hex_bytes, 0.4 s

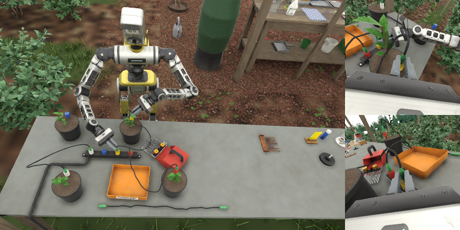R -239 1205 731, 77 23 -59, -61 0 -79, 12. L -153 1098 919, -77 47 -43, -49 0 87, 12. Base. Camera 1295, 7 76 64, 100 -9 0

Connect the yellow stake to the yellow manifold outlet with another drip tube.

7DF803804800800800FF17E780280F803809806FF8800800800
